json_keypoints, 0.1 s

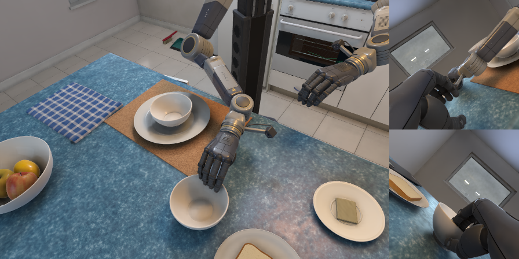R 639 -518 948, 44 -53 -73, 57 -46 68, 7, tips 15 34 125, 21 60 126, 4 53 125, -13 52 122, -28 60 109. L 526 -179 1030, 5 -58 -82, -7 81 -58, 34, tips 15 -22 125, 21 -71 125, 4 -71 125, -13 -72 122, -28 -73 109. Camera 960 -647 1517, -67 18 -72, 34 94 -8
{"right": {"points": [587.0, -454.7, 1035.2, 631.7, -511.5, 938.4, 647.3, -524.2, 956.9], "thumb": [15.3, 34.4, 124.9], "index": [21.1, 59.9, 125.8], "middle": [4.1, 53.5, 125.2], "ring": [-12.6, 52.4, 122.1], "little": [-27.5, 59.8, 109.4]}, "left": {"points": [520.1, -109.6, 1127.4, 524.2, -156.9, 1014.0, 528.1, -200.6, 1045.1], "thumb": [14.8, -22.4, 124.8], "index": [20.9, -71.0, 125.5], "middle": [4.1, -71.4, 124.8], "ring": [-12.6, -71.7, 121.6], "little": [-28.0, -73.3, 109.4]}}

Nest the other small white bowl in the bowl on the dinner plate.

{"right": {"points": [587.0, -454.7, 1035.1, 633.7, -513.2, 940.8, 645.2, -522.5, 954.3], "thumb": [18.8, 64.5, 111.3], "index": [20.1, 44.2, 119.6], "middle": [4.6, 47.2, 121.6], "ring": [-12.1, 48.3, 120.5], "little": [-27.5, 57.4, 108.9]}, "left": {"points": [520.1, -109.6, 1127.5, 524.2, -156.8, 1014.0, 528.0, -200.7, 1045.3], "thumb": [14.8, -22.5, 124.8], "index": [20.8, -70.8, 125.6], "ring": [-12.6, -71.3, 121.7], "little": [-27.9, -73.5, 109.4]}}
